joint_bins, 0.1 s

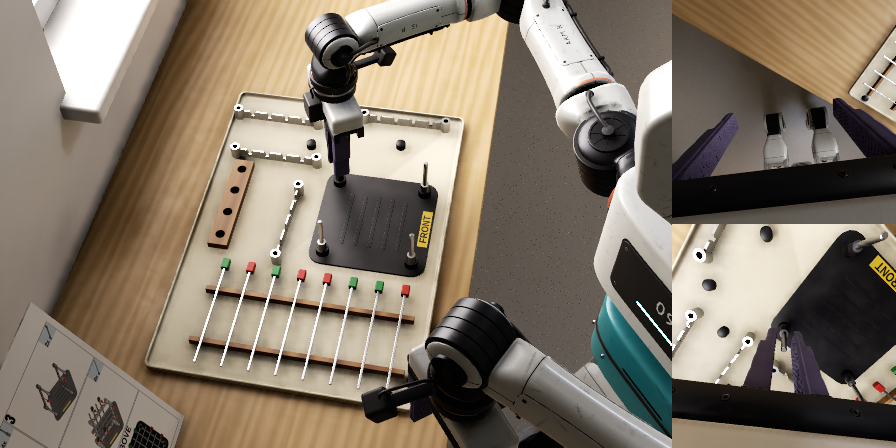R joints 71 105 -69 104 -85 91 7, 293 -568 62, 0 0 -100, 14 99 0, 20. L joints 128 11 -100 76 -53 97 -116, 441 24 263, 0 0 -100, 0 -100 0, 128. Torso joints 259. Camera 704 362 1260, -24 -55 -80, -90 44 -4

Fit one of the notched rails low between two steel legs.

130 127 135 127 129 137 128 40 128 128 128 128 128 128 128 255 128
